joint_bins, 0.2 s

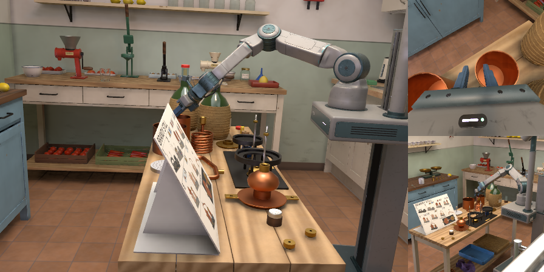R joints 36 72 52 90 55 -48 102, 767 -91 889, 65 -28 -71, -40 -92 0, 32. Torso joints 589. Base. Camera 544 1585 1231, 5 -97 -25, -100 -7 5

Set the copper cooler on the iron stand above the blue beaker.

126 137 125 120 122 130 129 75 128 128 128 128
